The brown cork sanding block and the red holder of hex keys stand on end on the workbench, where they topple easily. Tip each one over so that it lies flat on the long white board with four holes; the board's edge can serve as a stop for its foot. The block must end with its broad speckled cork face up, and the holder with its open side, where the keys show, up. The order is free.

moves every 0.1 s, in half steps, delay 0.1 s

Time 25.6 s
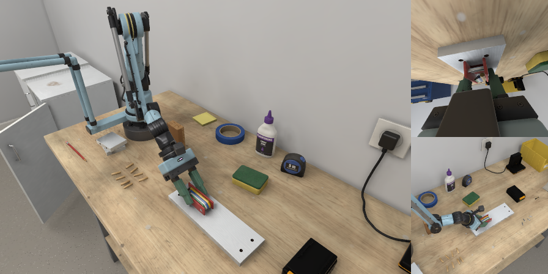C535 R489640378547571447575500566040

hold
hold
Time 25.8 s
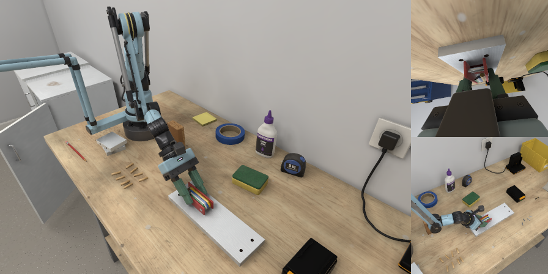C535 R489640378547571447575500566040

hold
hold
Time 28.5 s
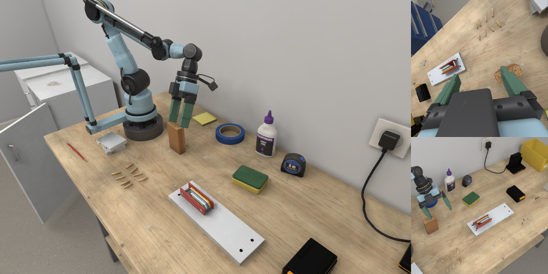C535 R473612430476586455456532584094

R485520565524472541500
R492538540517484525500
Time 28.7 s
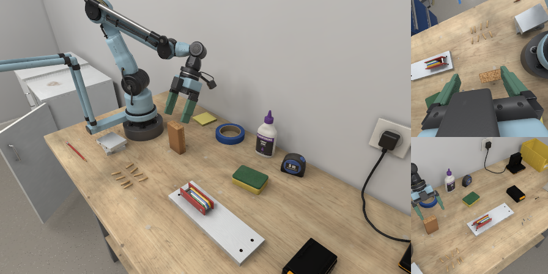C535 R471611440462583459438510577094

R497532520509494512500
hold
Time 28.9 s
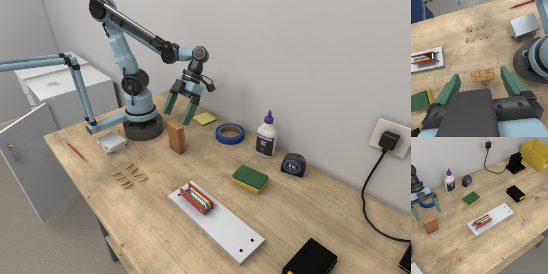C535 R470615443458582461434502575094

hold
R500500500502500500500
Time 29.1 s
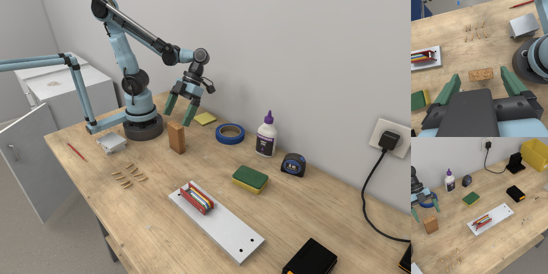C535 R470616444458582461434501575094

hold
hold
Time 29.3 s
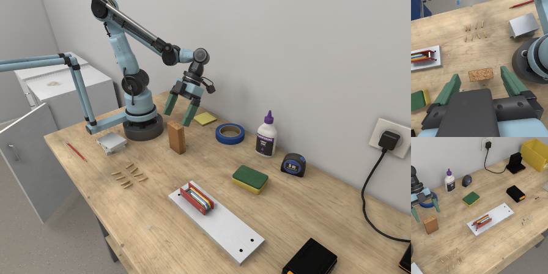C535 R470616444458582461433501575094

R502528500
R502558502502502502500
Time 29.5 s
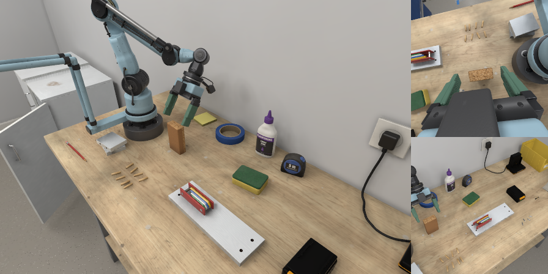C535 R470616444458582462433501575094

R502580502
R500584500
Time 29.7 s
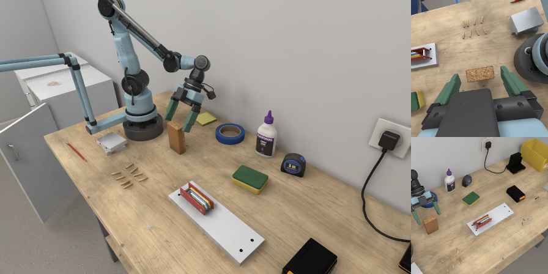C535 R470622444457582462434500575094

R500574500
R500552502
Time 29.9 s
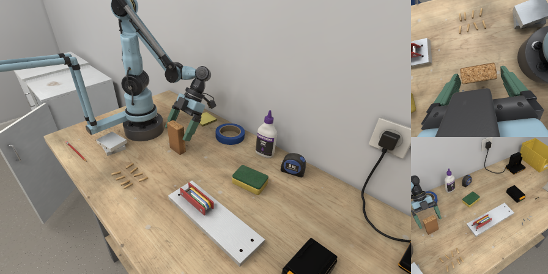C535 R470630444457582463434499575094

R500528502
R500510500
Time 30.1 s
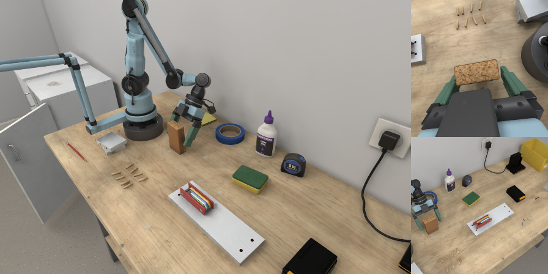C535 R470637444457582462434500575094

hold
R500500500500500500460
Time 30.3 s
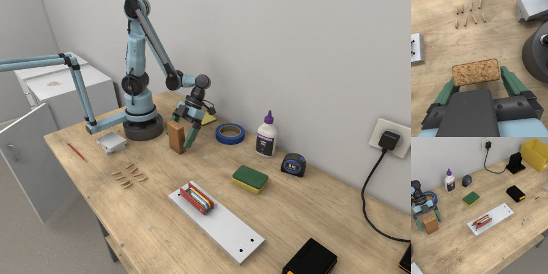C535 R470638444457582463434500575094

R500500500500500500460
R500500500500500500460
hold
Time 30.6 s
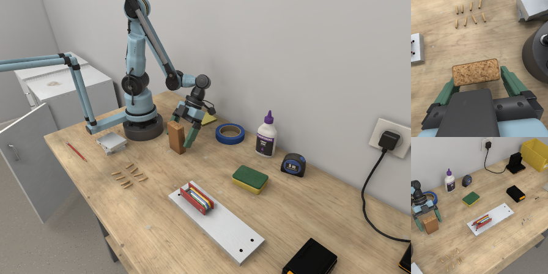C535 R470638444457582463434500575094

R500500500500500500460
R500500500500500500460
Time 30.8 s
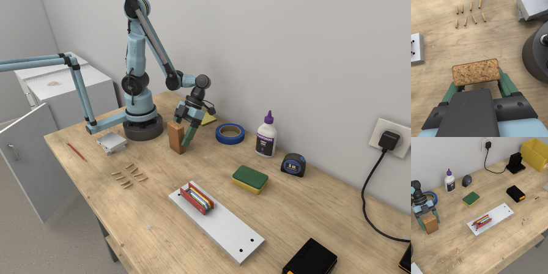C535 R470638444457582463434499575071

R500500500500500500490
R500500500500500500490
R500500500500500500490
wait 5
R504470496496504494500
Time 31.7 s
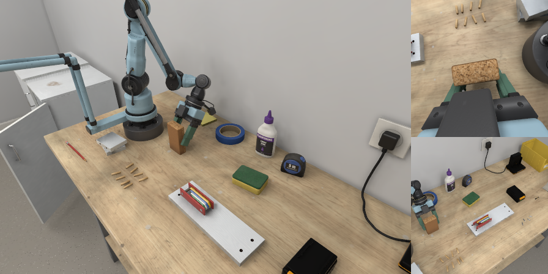C535 R470638444457582463434499575065

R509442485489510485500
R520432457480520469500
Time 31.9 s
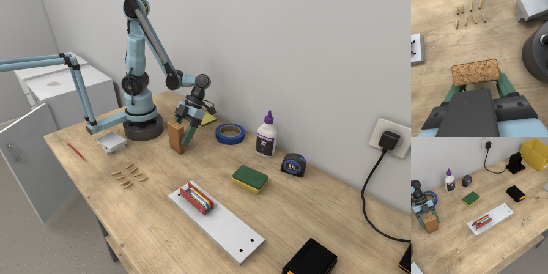C535 R471636444457582462435501576066

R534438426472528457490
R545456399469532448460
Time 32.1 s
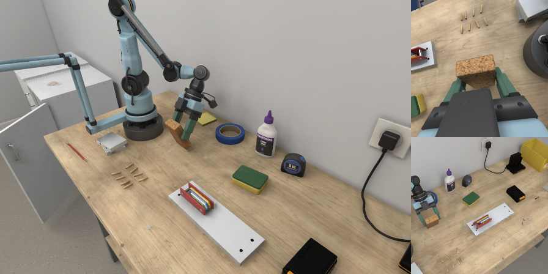C535 R472629440463584460440512579067

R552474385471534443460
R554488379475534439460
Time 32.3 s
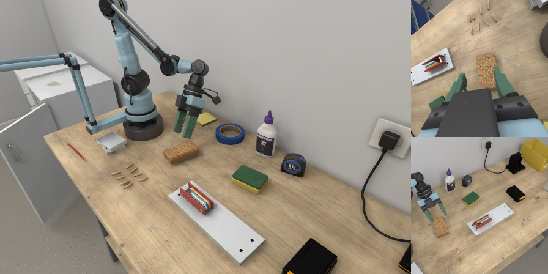C535 R477624431473585455453529583056

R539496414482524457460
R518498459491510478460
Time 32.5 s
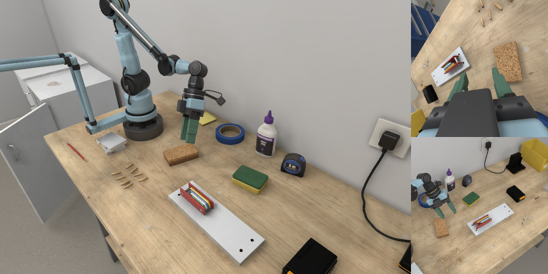C535 R482622419485585450471544585053

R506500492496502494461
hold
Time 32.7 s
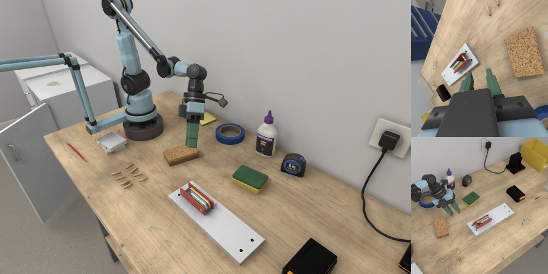C535 R484622414490585448480549585024

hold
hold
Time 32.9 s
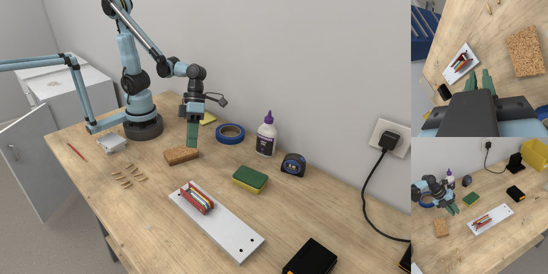C535 R484622414490584447480550584010

R491504519512496507540
R484508539525490515540
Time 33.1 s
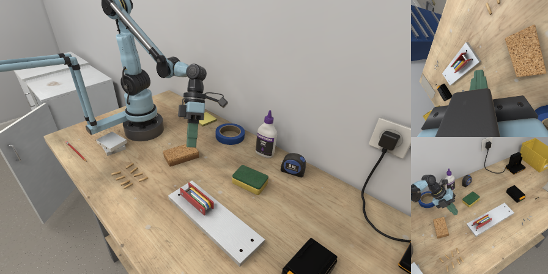C535 R484622414490584447480550584000

R477512553537484520540
R473516560543482522540
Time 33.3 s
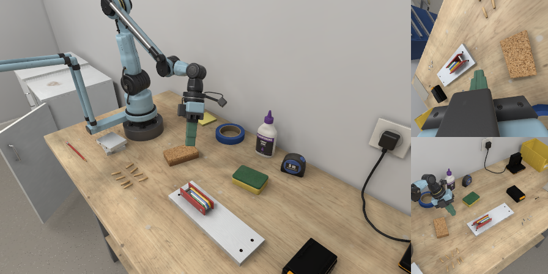C535 R483623417488588454475542587000

R473518560547482519540
R475520555543484516540
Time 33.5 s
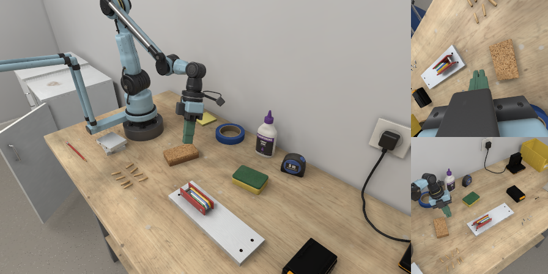C535 R480625423483593467467527590009

R480526545533488512540
R484530533520492507540
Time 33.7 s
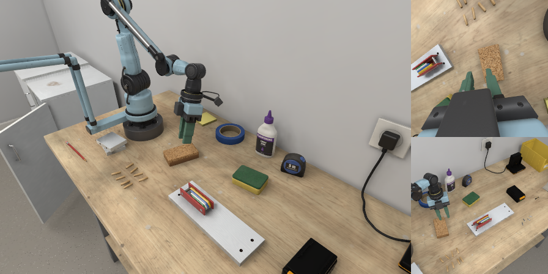C535 R478626428480595477461514591030

R491522519510496503540
R496508506504498502528
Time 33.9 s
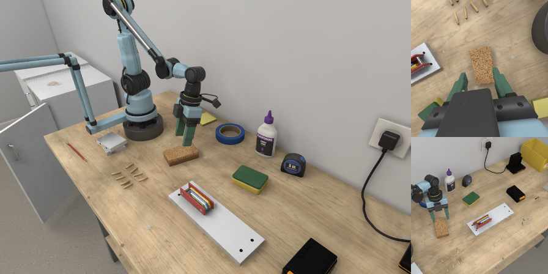C535 R476630433477597487457502590066

hold
R500500500
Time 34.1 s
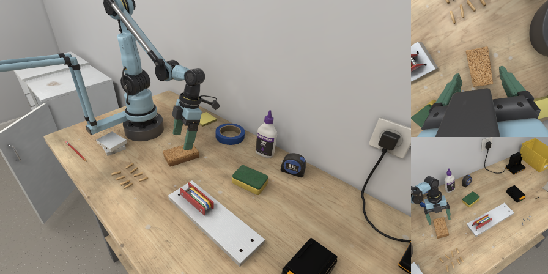C535 R475631434477597489456500590094

hold
R498510500
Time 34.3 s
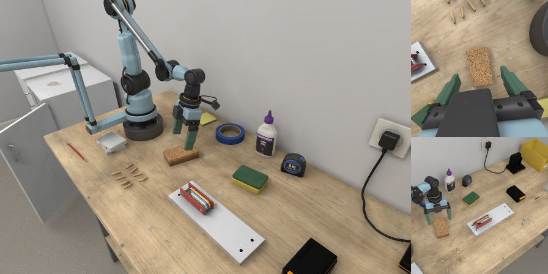C535 R475631434476597489456500590094

R496530498498502498500
R492548496
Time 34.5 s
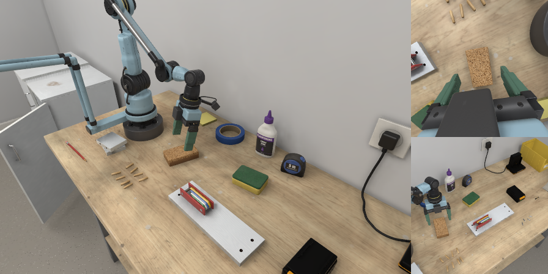C535 R475632434476597489456500590094

R492558494
R492556494
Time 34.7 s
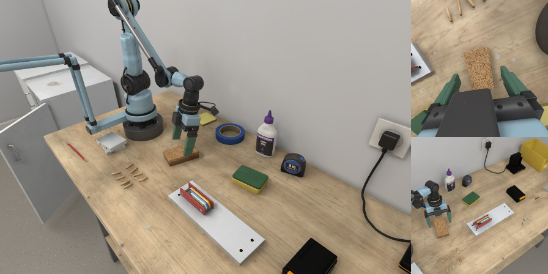C535 R474638433477597488457501590094

R494544496
R496528498
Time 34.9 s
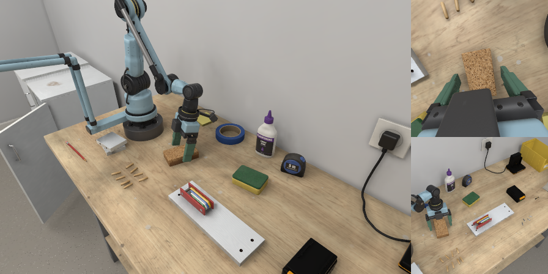C535 R473644433477597488457501590094

R498512500
hold
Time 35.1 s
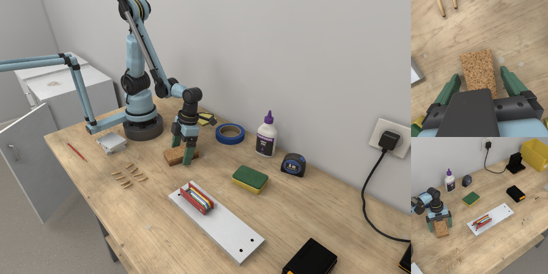C535 R473646433477597488457501590094

hold
R500500500500500500460
R500500500500500500460
R500500500500500500460
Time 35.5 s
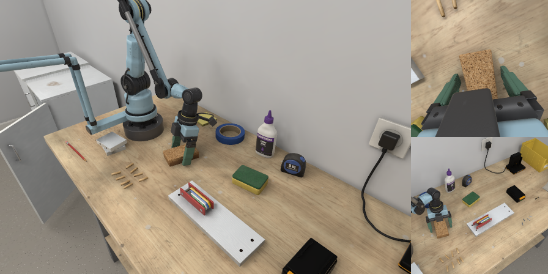C535 R473646433477597488457501590094

hold
R500500500500500500460
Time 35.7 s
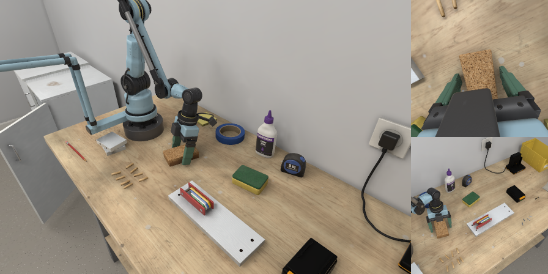C535 R473646433477597488457501590082

R500500500500500500460
R500500500500500500490
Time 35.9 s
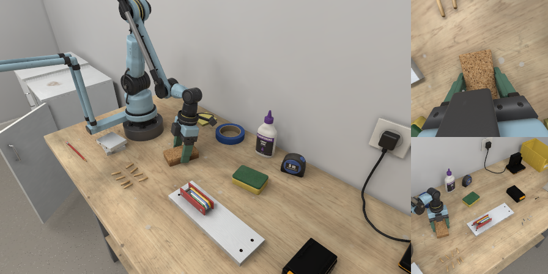C535 R473646433477597488457501590065

R500502500502500500490
R500502500502500500490
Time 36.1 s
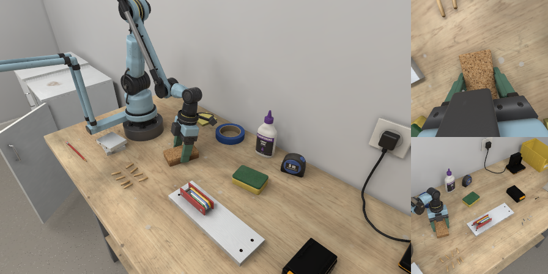C535 R473646433477597488457501590063

R500502500500500500490
hold
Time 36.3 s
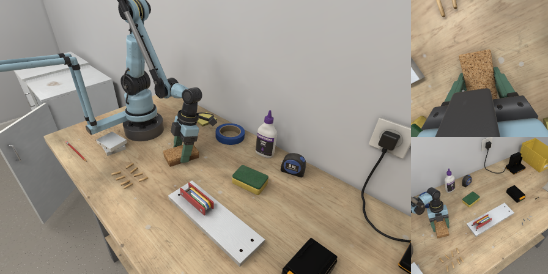C535 R473646433477597488457501590063

hold
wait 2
R504474492502492500500
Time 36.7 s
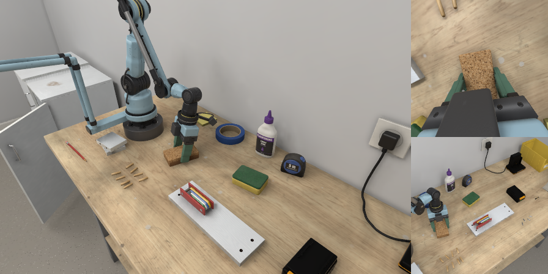C535 R473646433478597488457501590063

R509446479504480500500
R523432451506462498500
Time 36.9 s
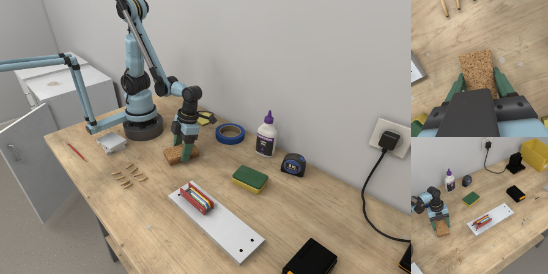C535 R474642432478597488453500589063

R538438420508444496500
R547450399508434494500
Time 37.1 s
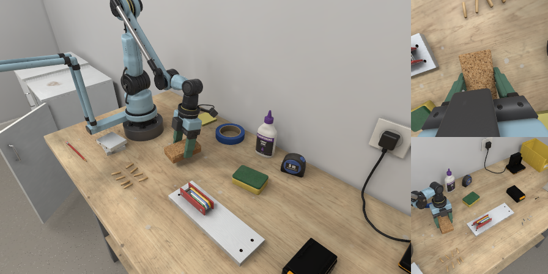C535 R476636426481597488440499580063

R550460391506432494500
R552470387504430494500
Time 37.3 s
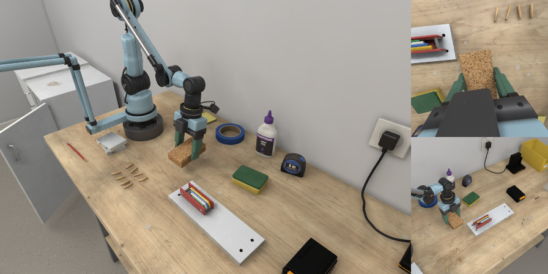C535 R481631415486598487423498564063

R554476387504430496500
R554480383500430496500
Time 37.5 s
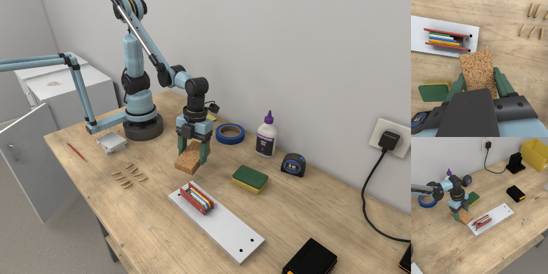C535 R487628404492599486410498543063

R554484383498430494500
R554490383498430494500
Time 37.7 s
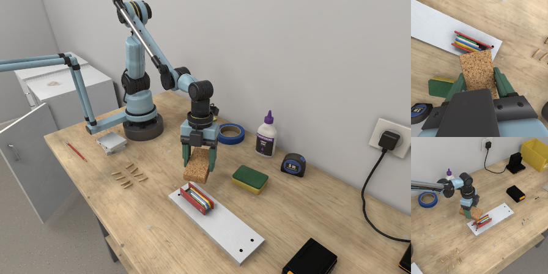C535 R492626392496599485402499520063

R556496383496430496500
R554504385492430496500
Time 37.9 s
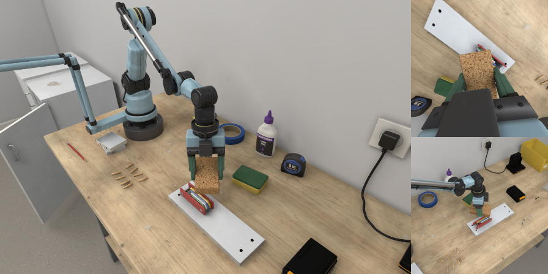C535 R496625383501599484400501501063

R554516387490430497500
R549538399490432497500
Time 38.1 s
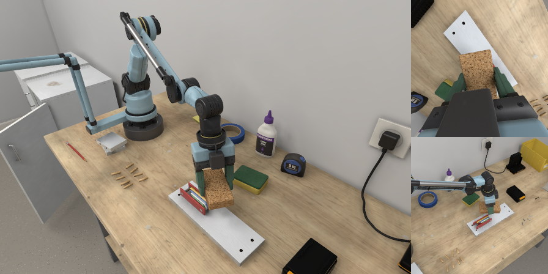C535 R503625368507598483404502470063

R541560414490436497500
R525570447492454496500
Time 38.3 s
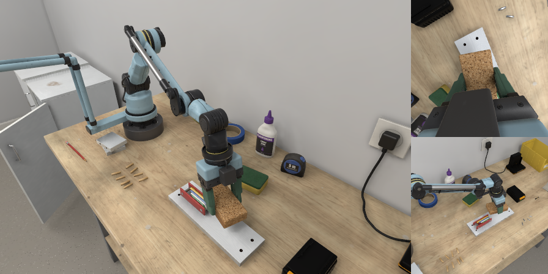C535 R508630358512598482414501449063

R513566475494472498500
R504542494
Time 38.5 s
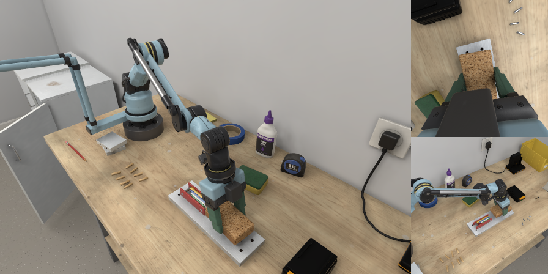C535 R510637354516597482423501437063

R502518500498496500500
hold
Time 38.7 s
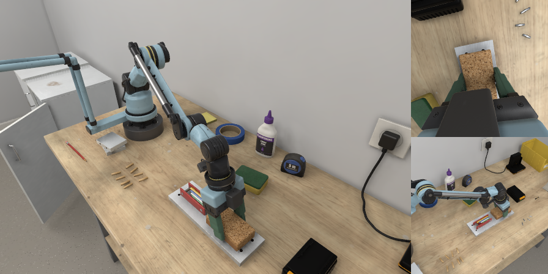C535 R510641353517597481425500434063

hold
hold
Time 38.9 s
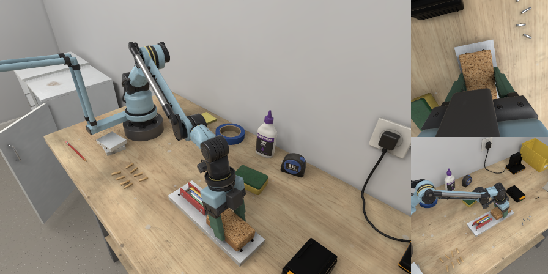C535 R510641353517597481425500434063

R500502500
R500506500
R500510500
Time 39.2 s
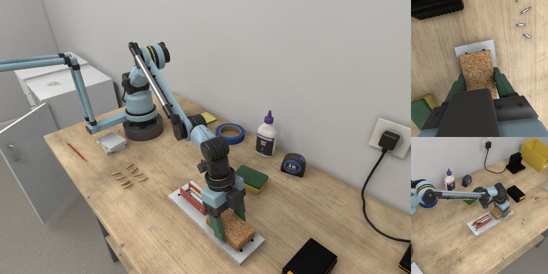C535 R510641353517597481425500434063

R500512500
R500500500
